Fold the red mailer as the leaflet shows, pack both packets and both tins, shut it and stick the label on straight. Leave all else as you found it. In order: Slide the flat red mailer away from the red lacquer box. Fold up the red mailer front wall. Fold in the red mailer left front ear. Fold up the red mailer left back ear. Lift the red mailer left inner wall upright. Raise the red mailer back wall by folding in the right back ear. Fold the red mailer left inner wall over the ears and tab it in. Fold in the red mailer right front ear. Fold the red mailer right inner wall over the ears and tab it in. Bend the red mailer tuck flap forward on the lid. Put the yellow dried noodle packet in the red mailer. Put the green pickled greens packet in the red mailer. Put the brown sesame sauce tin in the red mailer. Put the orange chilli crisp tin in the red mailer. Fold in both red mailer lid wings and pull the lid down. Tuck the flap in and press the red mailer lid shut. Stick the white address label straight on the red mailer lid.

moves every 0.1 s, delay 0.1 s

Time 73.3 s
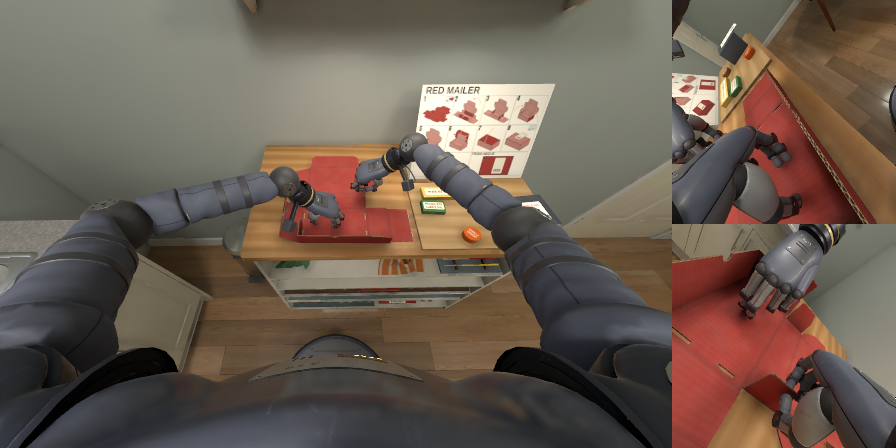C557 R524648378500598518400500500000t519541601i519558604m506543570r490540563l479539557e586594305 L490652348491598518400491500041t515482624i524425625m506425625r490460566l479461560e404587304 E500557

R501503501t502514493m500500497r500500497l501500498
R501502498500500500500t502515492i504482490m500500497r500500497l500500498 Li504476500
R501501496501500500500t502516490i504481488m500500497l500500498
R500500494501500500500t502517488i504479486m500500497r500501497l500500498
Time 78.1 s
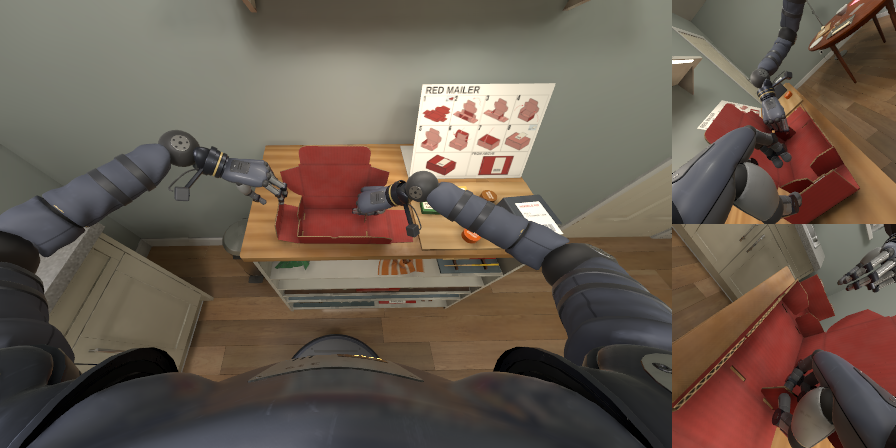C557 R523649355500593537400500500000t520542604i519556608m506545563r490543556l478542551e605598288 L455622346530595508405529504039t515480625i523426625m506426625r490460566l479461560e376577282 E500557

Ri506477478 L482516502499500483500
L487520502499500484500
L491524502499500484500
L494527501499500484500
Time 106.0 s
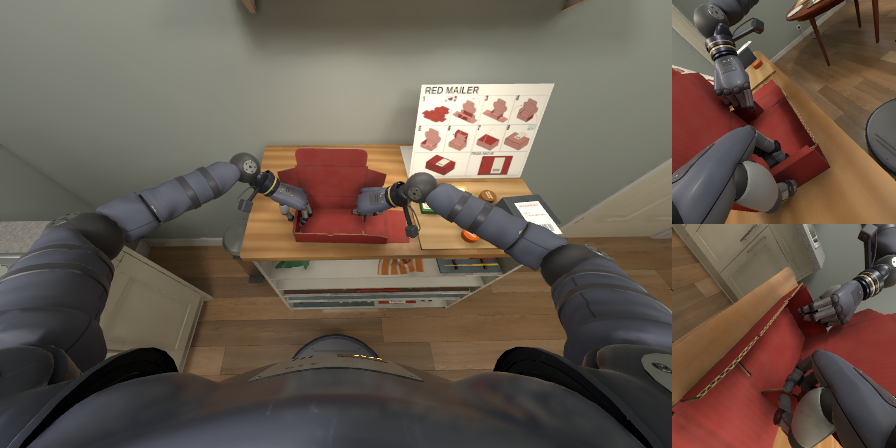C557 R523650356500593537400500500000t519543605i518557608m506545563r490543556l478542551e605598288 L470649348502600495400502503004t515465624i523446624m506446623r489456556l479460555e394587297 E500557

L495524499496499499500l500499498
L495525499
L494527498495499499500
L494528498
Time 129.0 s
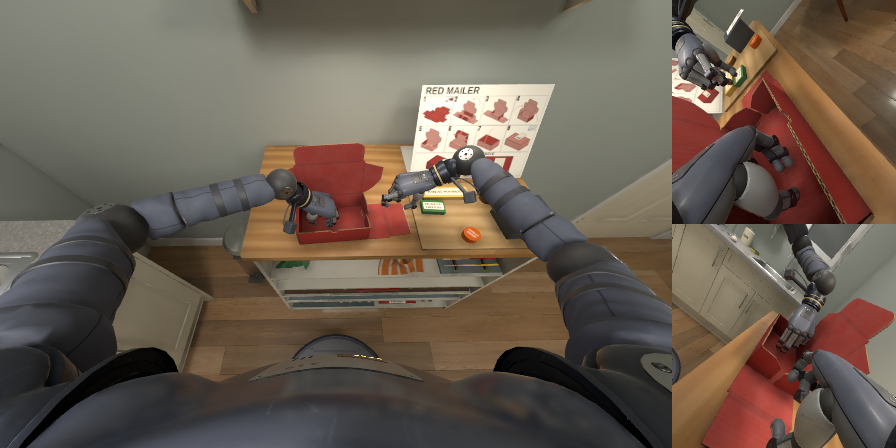C557 R545642354474597498404474492032t515515608i516580609m506543574r490540566l479539560e607597288 L487653349489598517401490491025t515474625i524434624m507433625r490459565l478461560e402588303 E500557

R518531504e498504499 Li503472502
R512520503
hold
hold
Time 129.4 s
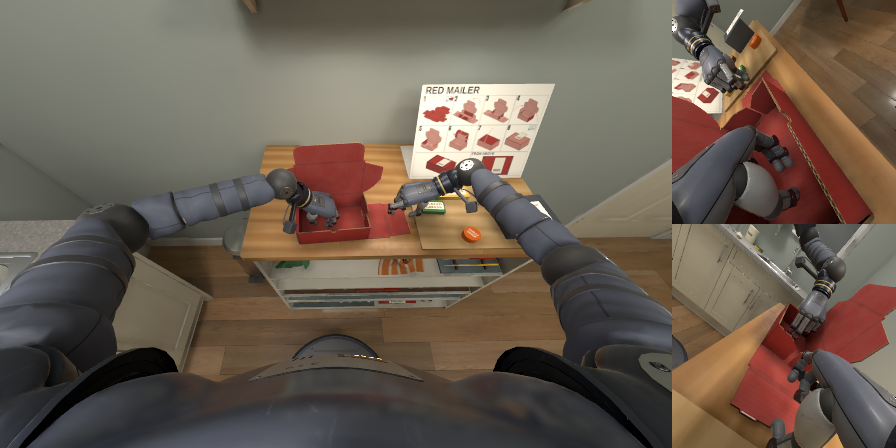C557 R551651355474597498404474491032t515515608i516580609m506543574r490540566l479539560e605598288 L487653349489598517401490491025t515474625i523434624m507433625r490459565l478461560e402588303 E500557

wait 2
R501502503 Li504473502
R501503505
R501504506
hold
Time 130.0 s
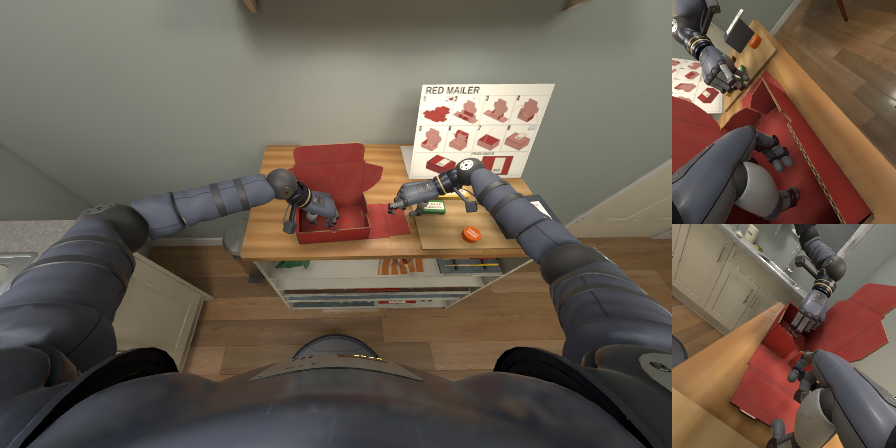C557 R551651355475597498404474492032t515515608i516580609m506543574r490540566l479539560e605598288 L487653349489598517401490491025t515474625i524434624m507433625r490459565l478461560e402588303 E500557

Li503473503
Li503474503
hold
R501504502
R502510501
R502514500499499501500 Li504473502
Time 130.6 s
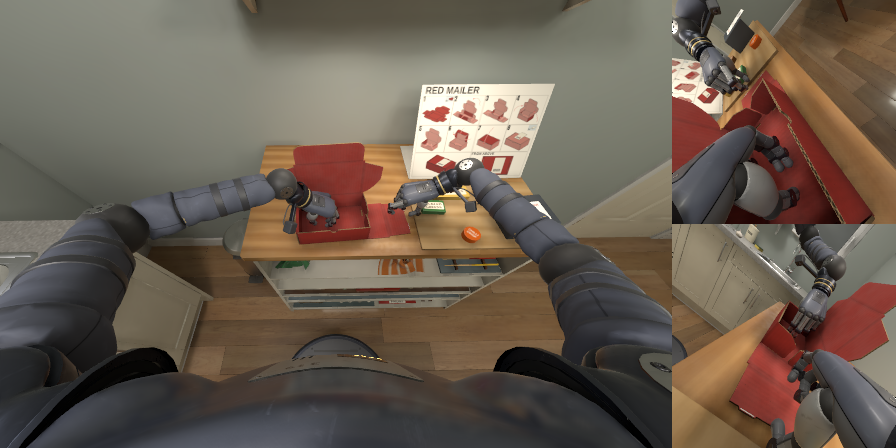C557 R551652355475597498404474492032t515515608i516580609m506543574r490540566l479539560e605598288 L487653349489598517401490491025t515474625i523435625m507433625r490459565l478461560e402588303 E500557

R501514501 Li504472502
R501511502
R501512501
Rt500499501
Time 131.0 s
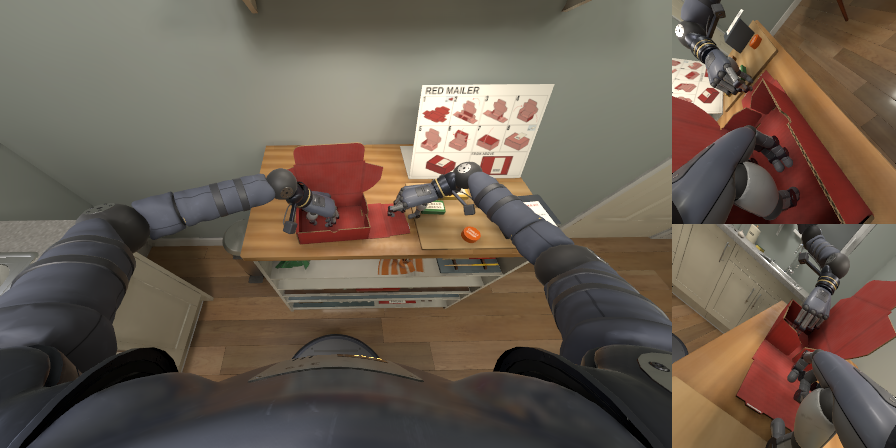C557 R551655356474597498404474491031t516515608i516580609m506543574r490540566l479539560e604600289 L487653350489598517401490491025t515474625i523434625m507433625r490459565l478461560e403588303 E500557

R498511501499500501500
R496511501
R494511501 Li504472502
R494510501
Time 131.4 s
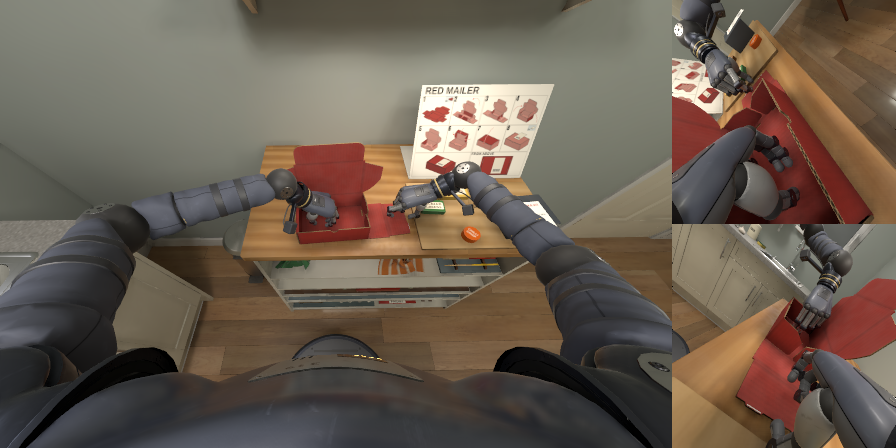C557 R551655356476597499403476491033t516514608i516580609m506543574r490540566l479539560e604599289 L487653350489598517401490491025t515474625i523435625m507433625r490459565l478461560e402588303 E500557

R495507501
R497504501
R498500501t500502500
R499496501
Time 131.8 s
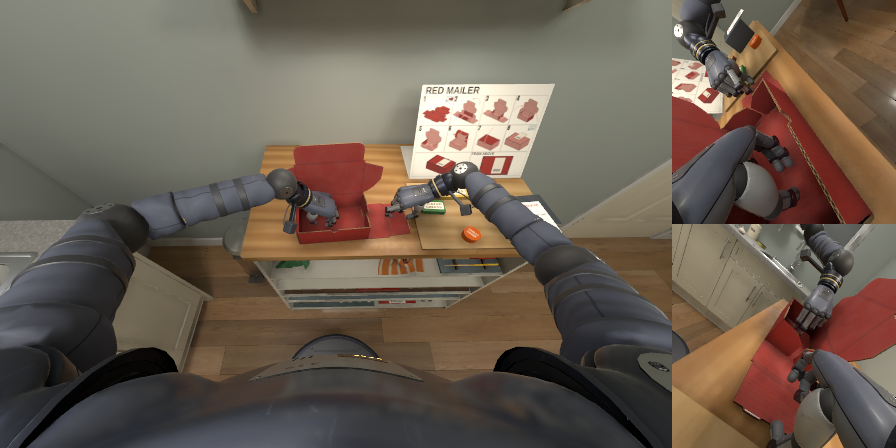C557 R549655355476597498403476491033t516513609i516580609m506543574r490540566l479539560e604600288 L488653349489598517401490491025t515474625i523435625m507433625r490459565l478461560e402588303 E500557

R499493502
R498492503t500500499 Li504471502
R496491503
R495491502
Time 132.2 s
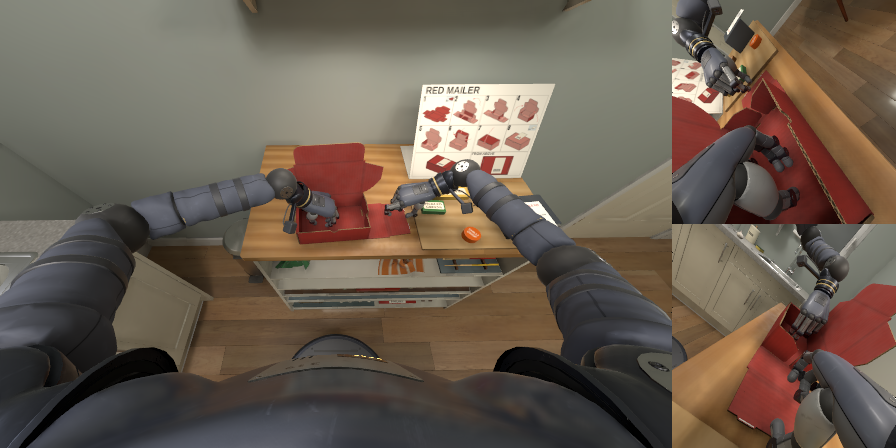C557 R548651354474597498404474491032t516515609i516580609m506543574r490540566l479539560e604599288 L487653349489598517401490491025t515474625i524435625m507433625r490459565l478461560e402588303 E500557

R494491502
R493491502
R491492502
R490493502
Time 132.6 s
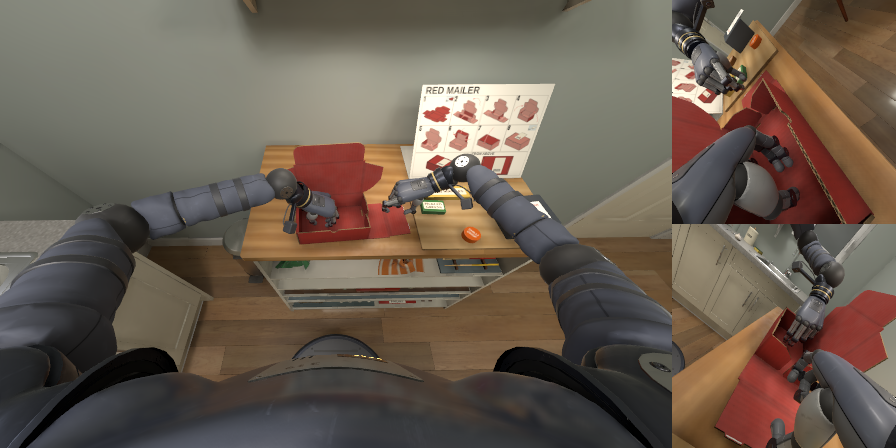C557 R545647354474597498404474491032t516515608i516580609m506543574r490540566l479539560e605598288 L487653349489598517401490491025t515474625i524435625m507433625r490459565l478461560e402588303 E500557

R490494501
R488495501 Li504470501
R486498503499500503500e496500504
R483500504499500505500
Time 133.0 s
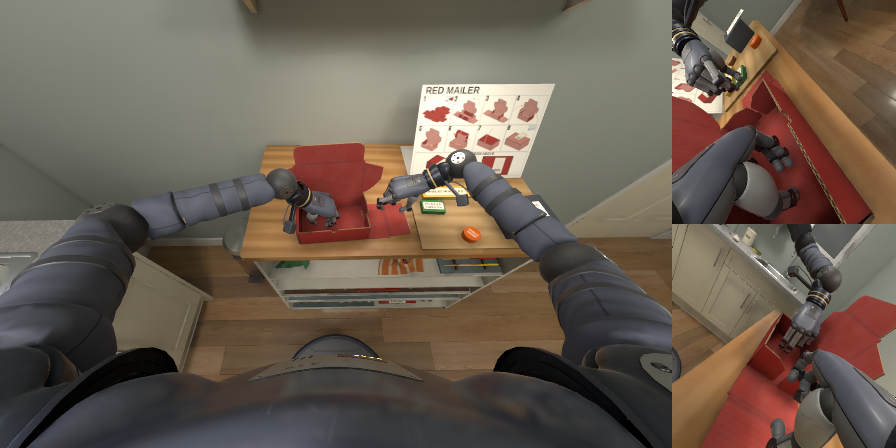C557 R540643354474597498404474491032t516515608i516580609m506543574r490540566l479539560e605598289 L487653349489598517401490491025t515474625i524434625m507433625r490459565l478461560e402588303 E500557

R483503504499500506500
R483506504499500506500
R484508504499500506500 Li503471502
R484509503499500505500
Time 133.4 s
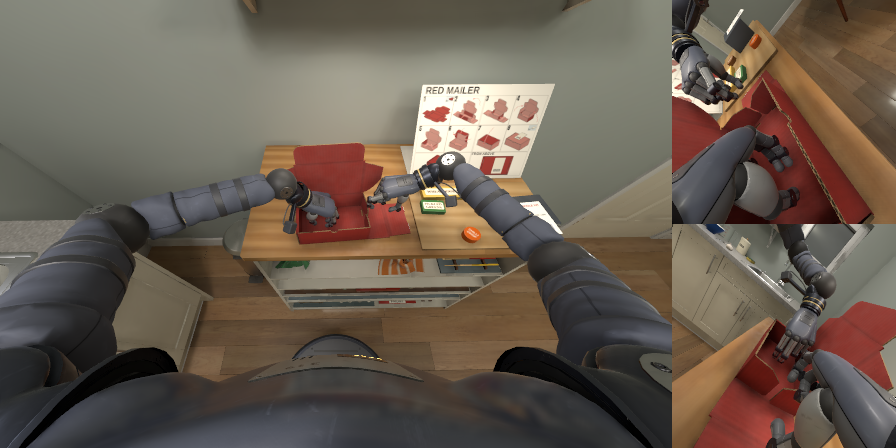C557 R532643354466594497406466491032t516515608i516580609m506543574r490540566l479539560e601600290 L487653349489598517401490491025t515474625i524434624m507433625r490459565l478461560e402588303 E500557

R486510503500500504500
R488511504500500504500
R491512504 Li504472502
R493510504
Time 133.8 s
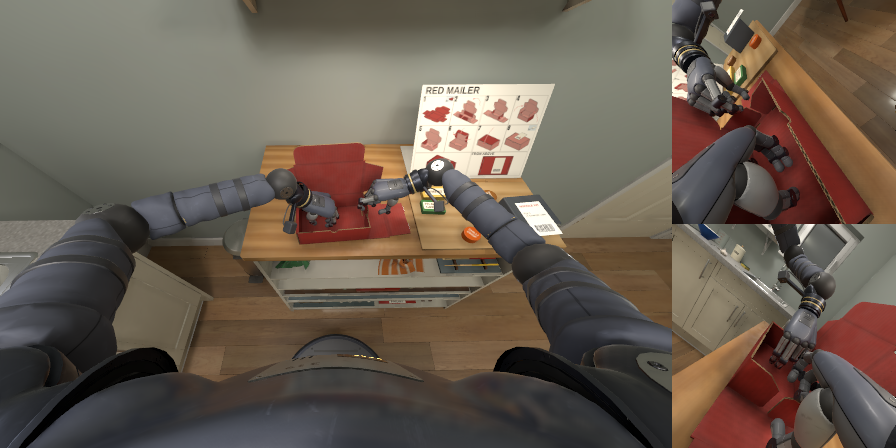C557 R525646355460592496409460491032t516515608i516580609m506543574r490540566l479539560e596604291 L487653349489598517401490491025t515474625i523434624m507433625r490459565l478461560e402588303 E500557

R497506503
R499503502
hold
Li503473502
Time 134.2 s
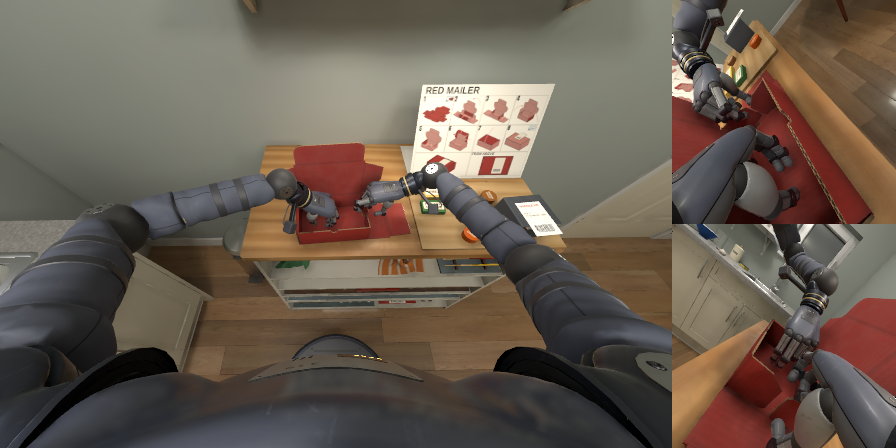C557 R523649355460591496409459491032t516515608i516580609m506543574r490540566l479539560e594605291 L487653349489598517401490491025t515474625i524434624m507433625r490459565l478461560e402588303 E500557

R501498503
R502487503
R505478503
R512478502500500498500
